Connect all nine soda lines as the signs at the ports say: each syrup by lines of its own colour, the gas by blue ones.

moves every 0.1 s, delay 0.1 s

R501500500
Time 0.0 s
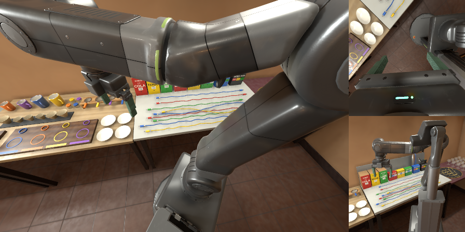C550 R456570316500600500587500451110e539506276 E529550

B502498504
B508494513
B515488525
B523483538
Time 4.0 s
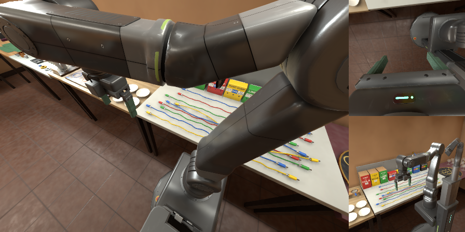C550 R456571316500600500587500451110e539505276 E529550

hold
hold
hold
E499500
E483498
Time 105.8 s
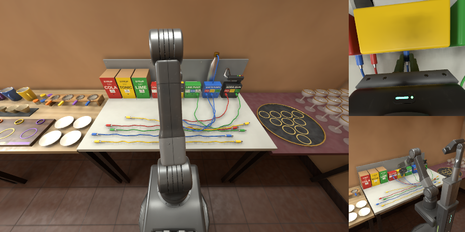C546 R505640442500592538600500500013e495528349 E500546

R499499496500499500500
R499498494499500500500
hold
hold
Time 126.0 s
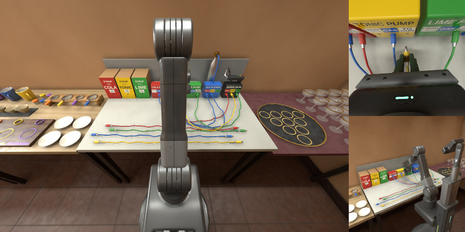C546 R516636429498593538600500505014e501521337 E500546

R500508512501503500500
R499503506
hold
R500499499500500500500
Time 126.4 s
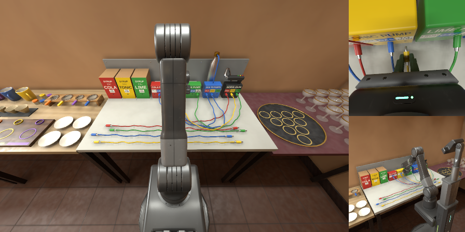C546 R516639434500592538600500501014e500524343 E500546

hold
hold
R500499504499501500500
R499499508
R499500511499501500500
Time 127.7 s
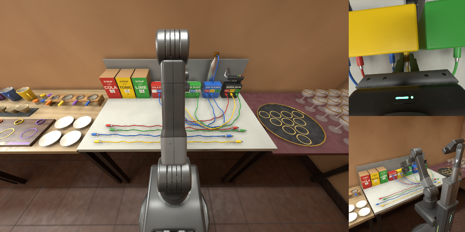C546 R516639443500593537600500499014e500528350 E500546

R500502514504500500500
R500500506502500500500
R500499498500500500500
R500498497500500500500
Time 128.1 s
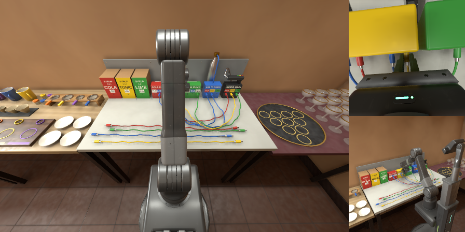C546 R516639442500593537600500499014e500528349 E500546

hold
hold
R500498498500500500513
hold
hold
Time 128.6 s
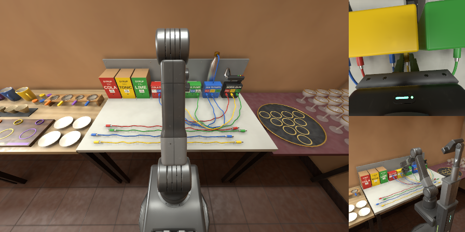C546 R516639441500593537600500499014e500528348 E500546

hold
hold
hold
R499497497
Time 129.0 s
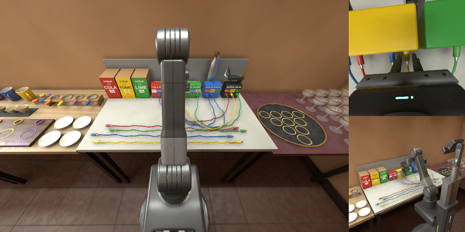C546 R516639441500593537600500499027e500527348 E500546

R498483487500497500500
R494469476500492500500
R480469470501487500500
R464480469501483501500
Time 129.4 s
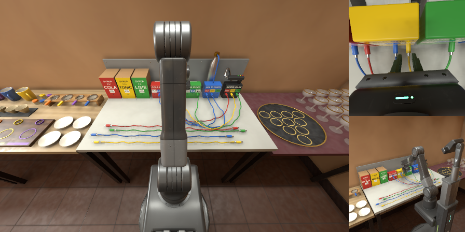C546 R513631434497593537600500507027e500523341 E500546

R454489470500482501500
R451494472500482501500
R450496472500481501500
R451496472500481501500
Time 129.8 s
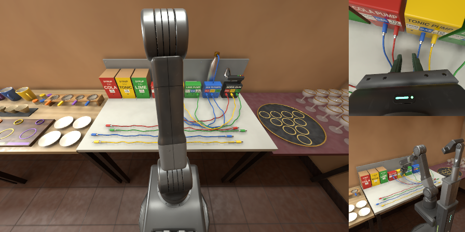C546 R494626422487593535594501534027e496516328 E500546

R451496472500481501500
R450497472501482501500
R450498472501482501500
R451500471500481501500
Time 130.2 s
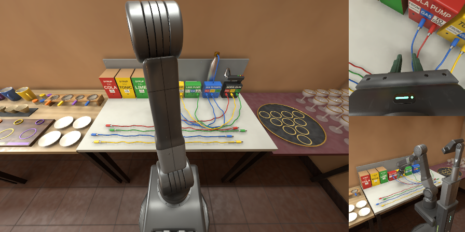C546 R472625410477592531581501558027e492513320 E500546

R451501472500481501500
R451502472500481501500
R450503472500482501500
R451505472500482501500
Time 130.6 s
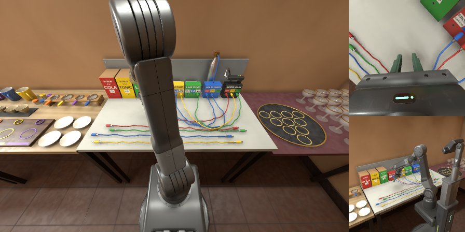C546 R451626398468592524561501579027e487512315 E500546

R451506472500481501500
R452507473501481501500
R452507473501482501500
R452508473500482501500
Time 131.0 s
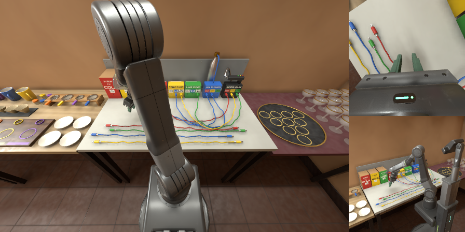C546 R429629386462591515537500593027e481513314 E500546

R452508472500482502500
R454508473500482502500
R458507476500483501500
R465506480500486501500
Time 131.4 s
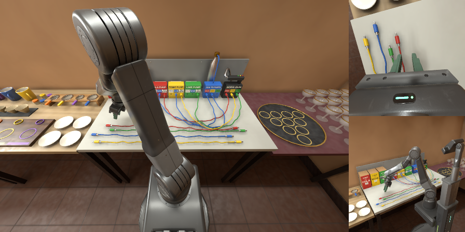C546 R408633375459591504511500599027e472516314 E500546

R480503488500492501500
hold
R501499500
hold
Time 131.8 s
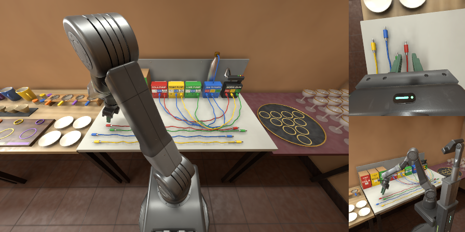C546 R401634370458591500501500600027e467517315 E500546

R500501499
R495510498
R491520498500499500500
R488525498
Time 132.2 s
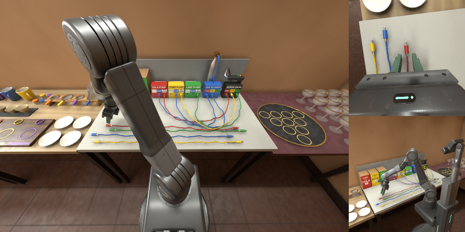C546 R399637370458591500501500600027e465518316 E500546

R488525498
R491521498
R494516499
R497508500
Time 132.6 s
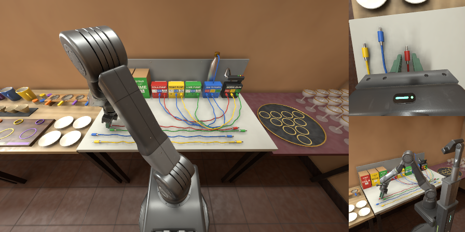C546 R395647370458591500500500600027e458523320 E500546

hold
hold
R501500500500500500473
hold
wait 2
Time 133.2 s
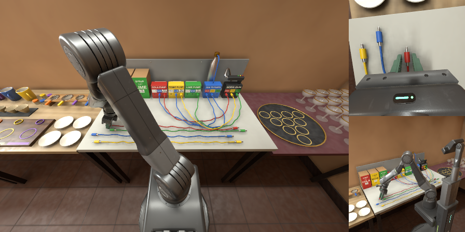C546 R394649370458591500500500600027e456524321 E500546

hold
hold
R502493499500503501500
R504479499500508501500
R504468501500512500500
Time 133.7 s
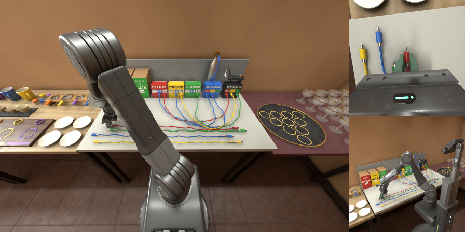C546 R394648370458591501502500600014e457524321 E500546

R503468505500516500500
R500474512500518500500
R497480520501518500500
R493486526501518500500
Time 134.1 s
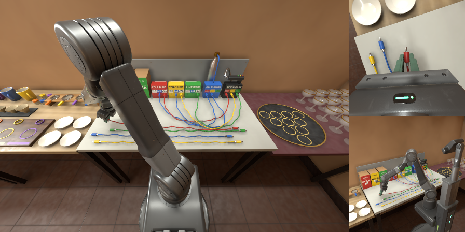C546 R395635373459591510524500597014e463519314 E500546

R492492528500519500500
R492494529500519500500
R492495529501518501500
R493496529501518501500
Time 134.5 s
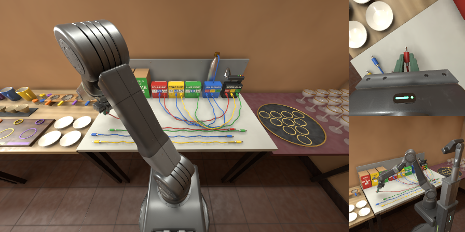C546 R391631384464591521550500587014e460521316 E500546

R492496529500519500500
R492498529500519500500
R492499528501518500500
R492500528501518500500
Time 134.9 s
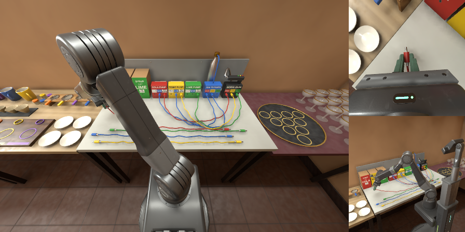C546 R388630397471591530572500570014e454525321 E500546

R492501528501518501500
R492503528500518501500
R492504528500519500500
R492505528500519500500
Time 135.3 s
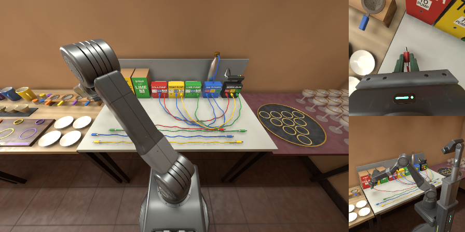C546 R384631410480590538588500548014e448532327 E500546

R493505528501518501500
R494505527501517501500
R495506525501517500500
R496507522500515500500
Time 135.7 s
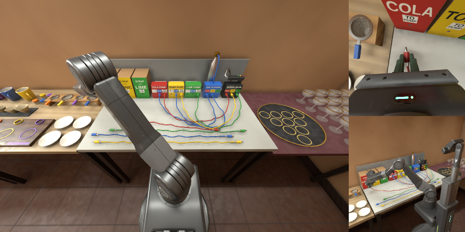C546 R380634422490590542598500522014e440542334 E500546

R498507517500512500500
R500508514500509500500
R501508513501506500500
R501506511501503500500
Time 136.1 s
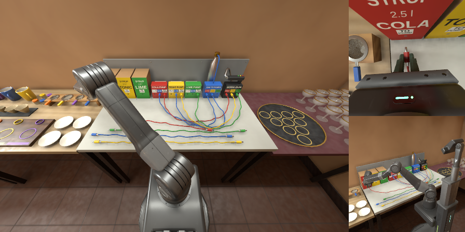C546 R379637431499590543600500503014e435551340 E500546

R501503505
hold
hold
R501499499
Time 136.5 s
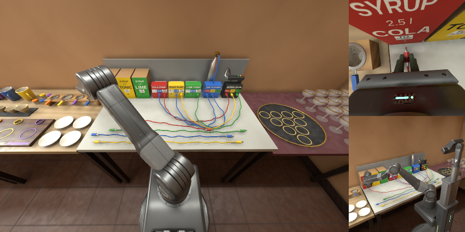C546 R379639434500590543600500500014e434554342 E500546

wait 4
R501498498
R502498498
hold
hold
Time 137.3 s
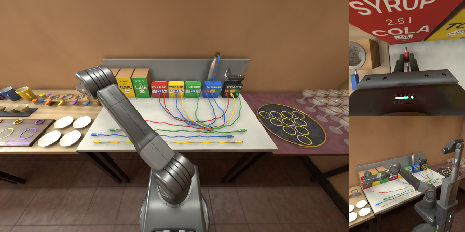C546 R380639434500590543600500500014e434553342 E500546

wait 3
R499498505499501501500
R498498511
R499499513
R500499511
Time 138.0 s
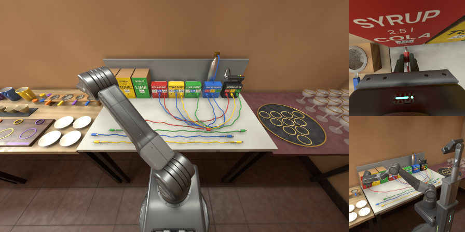C546 R379639437500591542600500499014e434556344 E500546

R501499510501501500500
R501500511502501500500
R501500511502500500500
R501501511
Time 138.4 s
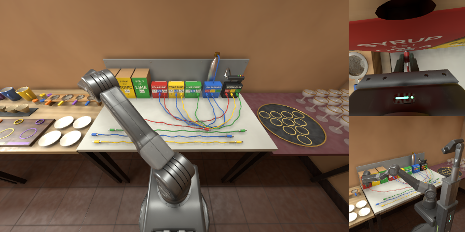C546 R379639441501590543600500498014e433559347 E500546

R500501512503500501500
R500502514
R500502514
R500502512
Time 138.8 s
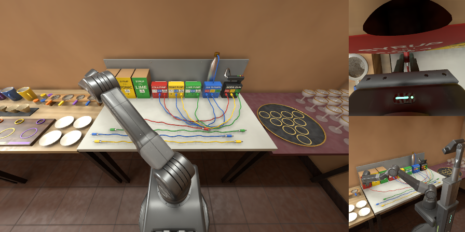C546 R378639444501590543600500499014e432561349 E500546

R501500503501499501500
R501498496499499501500
R501497495499500500500
R502498496
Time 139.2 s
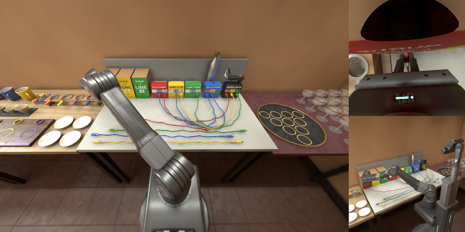C546 R379639442499591542600501500014e433560347 E500546

hold
hold
R502498496499501500513
hold
hold
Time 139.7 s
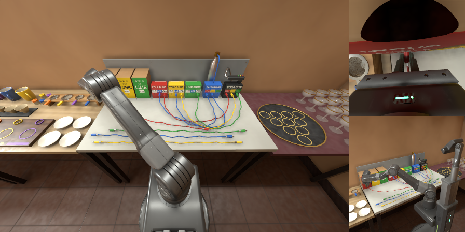C546 R379639441500591542600501499014e433560346 E500546

hold
hold
hold
R502490493500501500500
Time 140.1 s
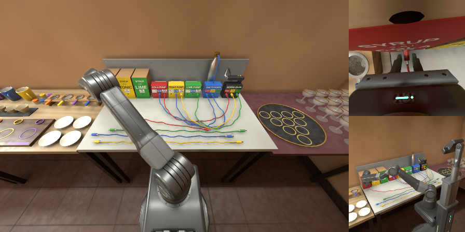C546 R379639441500591542600501499027e433560347 E500546

R504474482500504500500
R515466473501509500500
R532474471500513500500
R546485473500515500500
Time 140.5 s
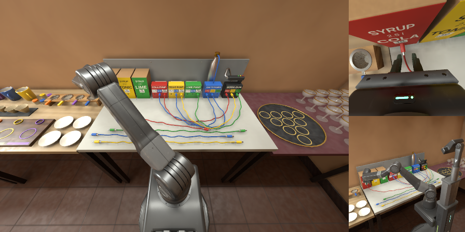C546 R383629433504591542599501489027e436551341 E500546

R552493476500515500500
R553496477499516499500
R553497478499516499500
R553497477500515500500
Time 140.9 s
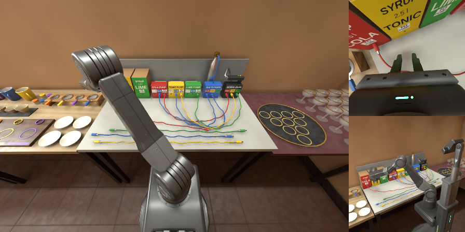C546 R405626423514591539594500467027e447536334 E500546

R554496477500515500500
R554496477500516500500
R553497477500516499500
R553498477499516499500
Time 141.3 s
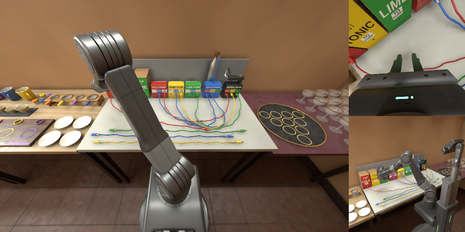C546 R428625413522591536584501446027e458526328 E500546

R553499477499516500500
R553499478500515500500
R553499477500515499500
R553500477500516499500
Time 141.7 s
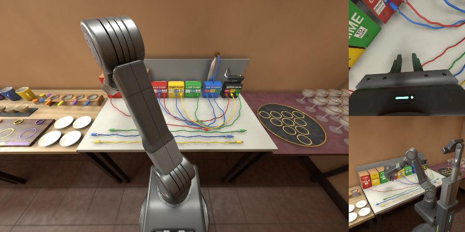C546 R450625403530591529570501428027e469519322 E500546

R553501477500516500500
R552502478500515500500
R552502478499515500500
R552503477499515499500
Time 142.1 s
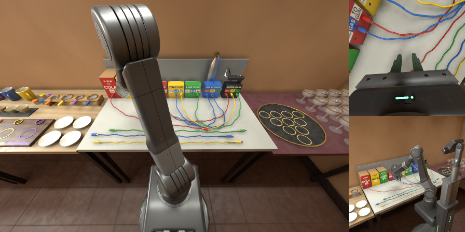C546 R473626394536591522551501414027e479515317 E500546

R552504477500515499500
R552504477500516500500
R552505478500516500500
R552506478500515499500
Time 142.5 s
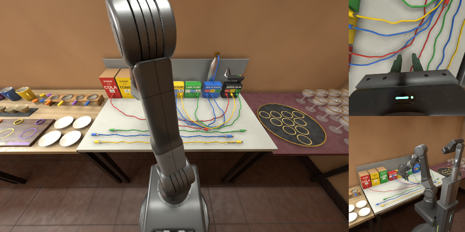C546 R496628384539591512529500404027e487512312 E500546

R551506478500515499500
R551506477500515499500
R551506478500515500500
R551506478500515500500
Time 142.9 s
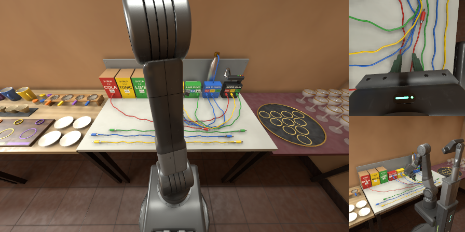C546 R518631374542591503507500400027e494510310 E500546

R551506478500515499500
R548506479500515499500
R543505481500513499500
R531503487499509499500
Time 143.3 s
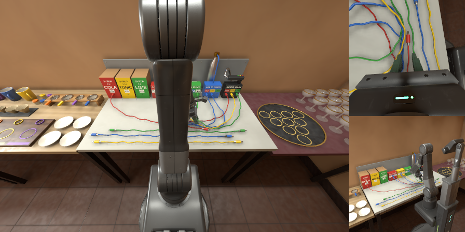C546 R539634365541591494484500401027e500510311 E500546

R514501494
R503500499500501500500
hold
hold
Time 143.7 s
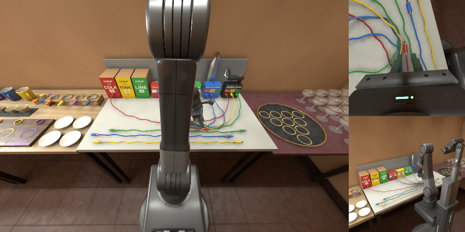C546 R545634362541591491478500402027e503511312 E500546

hold
hold
R499500501
R498501501
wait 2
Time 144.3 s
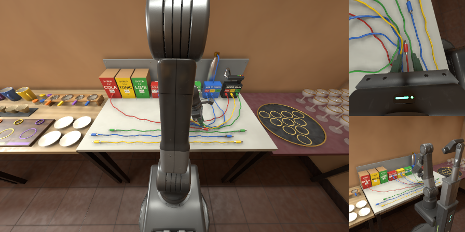C546 R544635362541591491479500402027e503511312 E500546

hold
R517507498500499499473
R533514498
R540519498500499500500
R537521498501498500500
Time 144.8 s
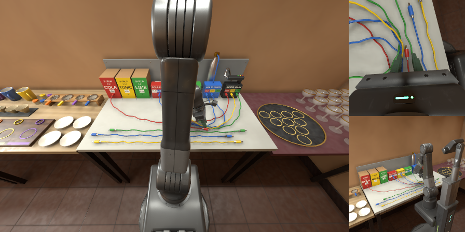C546 R551638362541591491479499402027e506512316 E500546

R527523497
R517522497
R508514498500500499500
hold
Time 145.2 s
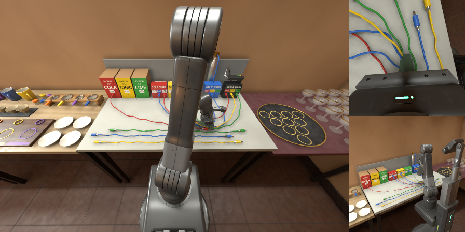C546 R563647361541591492481500402000e514516326 E500546

hold
hold
R501504499499500500529
hold
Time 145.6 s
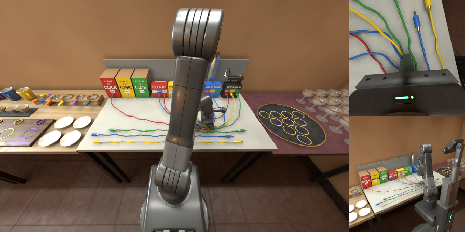C546 R564647361542590492481501402000e515516326 E500546

hold
hold
hold
hold
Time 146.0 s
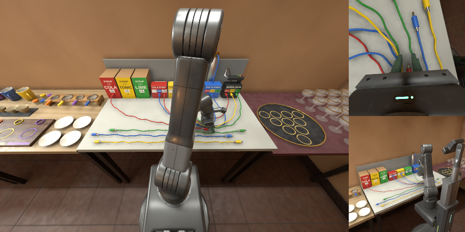C546 R564647361542590492481500402028e515516327 E500546

hold
hold
R493504501
R485504500501498500500
R480504500
